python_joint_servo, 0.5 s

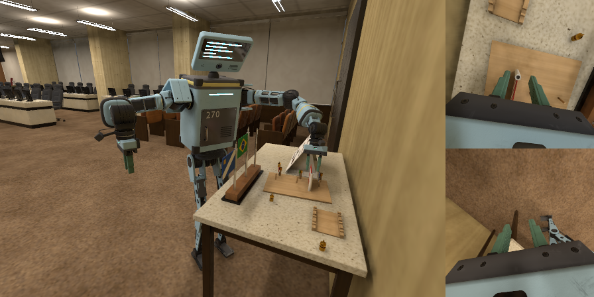R joints 34 84 -24 90 -95 93 90, 356 -599 239, 0 0 -100, -100 -4 0, 38. L joints 101 28 -125 59 -57 49 -35, 610 238 141, 17 -25 -95, -81 -58 0, 40. Torso joints 520. Base. Camera 1180 -729 568, -78 54 -31, 56 83 2
right.servo_j([0.599, 1.467, -0.425, 1.569, -1.665, 1.626, 1.575])
right.gripper.move(0.038)
left.servo_j([1.756, 0.483, -2.181, 1.034, -0.999, 0.857, -0.612])
left.gripper.move(0.040)
torso.move(0.520)
base.move(0.000, 0.000, 0.000)

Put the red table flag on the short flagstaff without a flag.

left.servo_j([1.648, 0.433, -2.161, 0.917, -0.997, 0.832, -0.657])
left.gripper.move(0.030)
